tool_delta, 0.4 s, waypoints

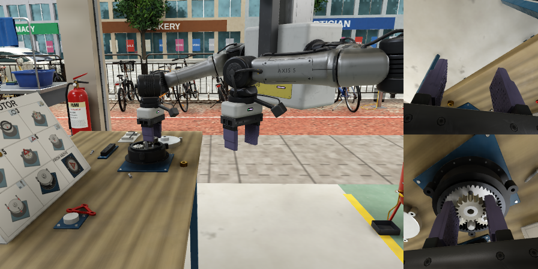R -174 293 1017, 0 100 0, -39 0 -92, 38. L 97 229 736, 0 100 0, -79 0 -61, 60. Base. Camera 399, 0 27 96, 100 1 0

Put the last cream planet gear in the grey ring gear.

R500500503500500501462 L500500500 B500500500
